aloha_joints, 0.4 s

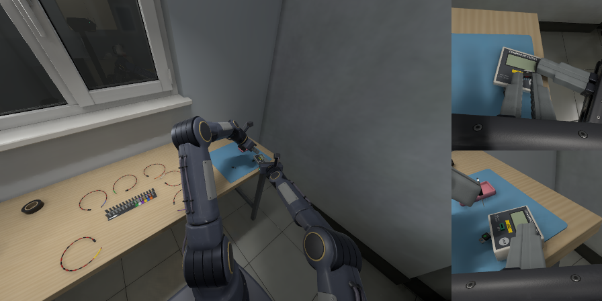R joints -45 94 9 32 28 -1 128, 576 457 33, 53 79 -32, 83 -56 0, 0. L joints 54 29 18 77 22 48 -65, 542 506 83, 62 -28 -73, -19 -96 20, 9. Torso joints 396. Camera 22 72 619, 45 63 -63, 81 -58 0
[0.940, 0.498, 0.315, 1.339, 0.379, 0.832, -1.132, 0.08, -0.790, 1.634, 0.159, 0.563, 0.487, -0.021, 2.237, 0.00, 0.396]

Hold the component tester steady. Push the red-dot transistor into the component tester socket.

[0.977, 0.531, 0.385, 1.410, 0.376, 0.664, -1.387, 0.00, -0.793, 1.636, 0.147, 0.564, 0.493, -0.015, 2.242, 0.00, 0.396]
